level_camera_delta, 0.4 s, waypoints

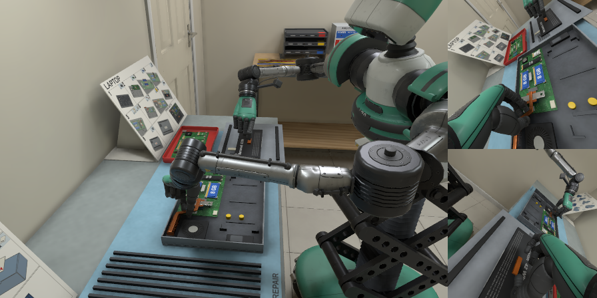R 80 481 1000, -1 100 0, -14 0 -99, 29, tips 16 16 107, 16 77 108, 6 43 74, -10 40 66, -22 39 60. L -95 486 612, -6 100 -2, 26 0 -96, 4, tips 15 -38 124, 24 -57 126, 6 -57 126, -10 -43 56, -22 -41 51. Base. Camera 1330, -1 47 88, 100 2 0

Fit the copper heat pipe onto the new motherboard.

R500500500500500500499t500500499i500500500m500500500r500500500l500500500 L500508500500500500496t501487495i499507498m500508496r500500500l501501501 B500500500
